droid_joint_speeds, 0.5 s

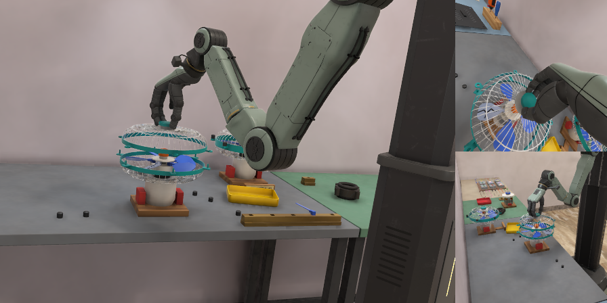R joints 9 20 118 2 -100 -3, 633 -56 261, 1 0 -100, 100 -8 1, 36, tips 20 27 149, 31 82 150, 8 83 150, -14 50 71. Torso joints 721. Base. Camera -369 885 466, 62 -76 -20, -75 -65 12

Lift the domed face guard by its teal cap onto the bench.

[-0.03, 0.04, -0.02, -0.02, -0.02, 0.02, 0.81, 0.002, 0.000, 0.000, 0.000, 0.000, 0.000, 0.000, 0.000, 0.000, 0.000, 0.002, -0.004, 0.000, 0.000, 0.000, 0.000]
